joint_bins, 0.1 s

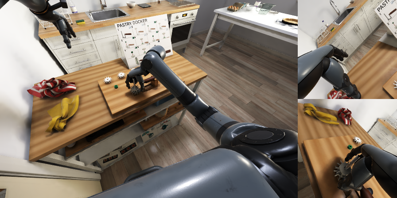R joints 30 28 -20 110 54 -89 1, 557 -84 74, -15 8 -98, 68 73 -5, 39, tips 17 8 124, 27 84 125, 6 44 75, -13 40 67. L joints 94 46 -68 43 -99 69 -162, 770 173 280, 0 0 -100, -100 0 0, 96, tips 17 13 122, 29 -106 123, 6 -107 125, -18 -107 121. Torso joints 655. Camera 122 -23 522, 58 -19 -79, -31 -95 0

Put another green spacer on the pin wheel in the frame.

133 129 131 130 132 122 132 85 128 133 128 127 124 128 128 128 128 128 128 128 128 128 128 128 128 128 128 255 128 128 128 128 128 128 128 128 128 128 128 128 128
